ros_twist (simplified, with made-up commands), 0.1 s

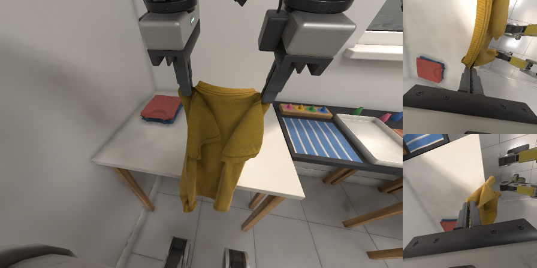R 366 -70 318, 20 2 -98, -98 2 -20, 4. L 369 86 317, 20 -2 -98, -98 1 -20, 3. Base. Camera 120 14 438, 70 12 -70, 17 -99 0

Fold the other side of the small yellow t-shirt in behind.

right_twist: {linear: {x: 0.000, y: 0.000, z: 0.000}, angular: {x: 0.00, y: 0.00, z: 0.00}}
right_gripper: {position: 0.006}
left_twist: {linear: {x: 0.000, y: 0.000, z: 0.000}, angular: {x: 0.00, y: 0.00, z: 0.00}}
left_gripper: {position: 0.000}
cmd_vel: {linear: {x: 0.218, y: 0.000}, angular: {z: 0.00}}
